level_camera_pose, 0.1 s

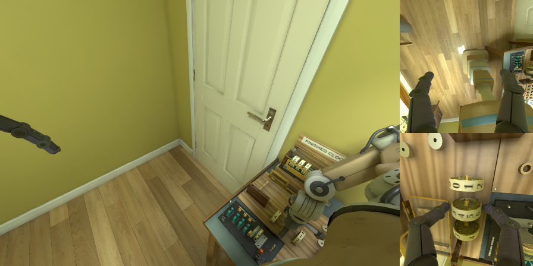R 350 704 251, 14 98 10, -78 17 -60, 64, tips 0 -40 146, 0 40 146. L -333 209 169, 0 100 0, 87 0 50, 126, tips 0 75 146, 0 -74 147. Base. Head -30 40. Camera 739, 0 65 76, 100 0 0
R588676313514598510422517440064t500500500i500500500 L417552292500600500587500550126t500500500i500500500 B500500500 E500500

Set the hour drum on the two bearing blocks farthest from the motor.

R588676313514598510422517440056t500505500i500495500 E501500
